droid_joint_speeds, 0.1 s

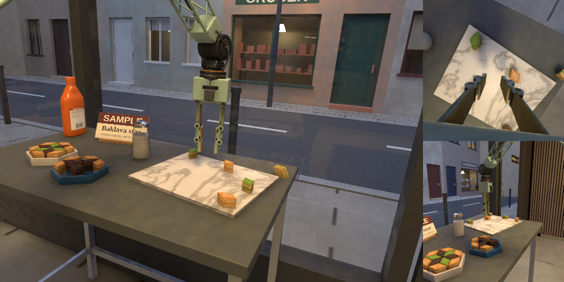R joints 12 45 87 1 49 -28, 880 -172 105, -2 1 -100, 27 -96 -2, 45. Torso joints 223. Base. Camera -41 -590 420, 88 39 -28, 42 -91 5

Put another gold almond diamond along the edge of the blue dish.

[0.14, 0.20, -0.37, -0.04, 0.21, -0.19, 0.74, 0.000, 0.000, 0.000, 0.00]
